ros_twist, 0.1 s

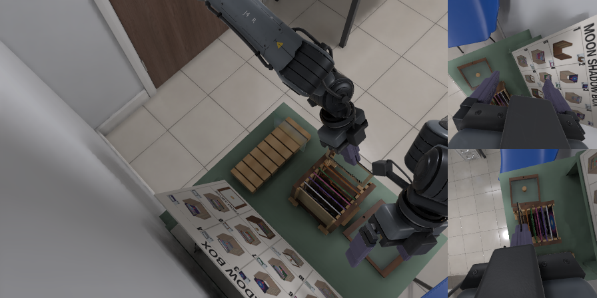R 318 203 225, 0 50 -87, 100 0 0, 2. L 476 363 351, 44 12 -89, 78 -55 31, 94. Base. Camera 668 272 1039, -18 -33 -93, -73 68 -10

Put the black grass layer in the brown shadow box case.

right_twist: {linear: {x: -0.006, y: 0.024, z: -0.025}, angular: {x: 0.00, y: 0.00, z: 0.00}}
right_gripper: {position: 0.000}
left_twist: {linear: {x: 0.000, y: 0.000, z: 0.000}, angular: {x: 0.00, y: 0.00, z: 0.00}}
left_gripper: {position: 0.094}
cmd_vel: {linear: {x: 0.000, y: 0.000}, angular: {z: 0.00}}
